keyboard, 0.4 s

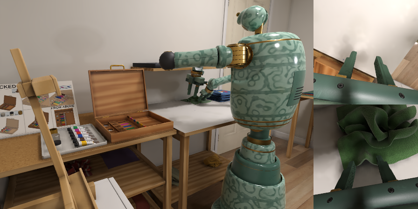R 404 355 1709, -33 77 55, 85 -1 52, 46. L 226 218 1215, -13 98 15, 64 20 -74, 40. Base. Camera 397, 0 23 97, 100 0 0

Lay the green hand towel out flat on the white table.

R> a5 f10 w9
